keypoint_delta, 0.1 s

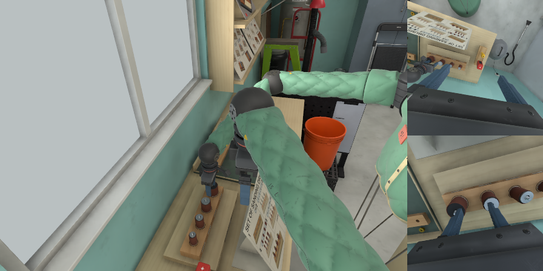R -24 887 803, -1 100 0, -31 0 -95, 56. L 80 475 447, 0 100 0, -26 0 -97, 110. Base. Camera 1058, -4 59 81, 100 6 0

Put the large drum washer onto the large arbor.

R533496546504501513496501487 L501500501 B500500500
